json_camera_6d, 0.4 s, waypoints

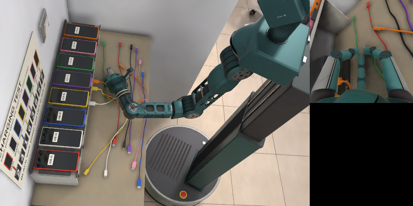R -209 -133 1408, -39 -48 78, 28 75 60, 14, tips 0 -15 152, 13 8 152, -13 7 152. Base. Camera 1228, 17 -47 -87
{"arm": {"position": [-0.209, -0.133, 1.408], "rotation": [0.877, -0.457, 0.152, 0.284, 0.746, 0.603], "gripper": 0.014, "thumb": [0.000, -0.015, 0.152], "index": [0.013, 0.008, 0.152], "middle": [-0.013, 0.007, 0.152]}, "base": [0.000, 0.000, 0.000]}

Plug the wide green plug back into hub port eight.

{"arm": {"position": [-0.208, -0.133, 1.412], "rotation": [0.877, -0.456, 0.152, 0.284, 0.746, 0.603], "gripper": 0.014, "thumb": [0.000, -0.015, 0.152], "index": [0.014, 0.008, 0.152], "middle": [-0.013, 0.008, 0.152]}, "base": [0.000, 0.000, 0.000]}
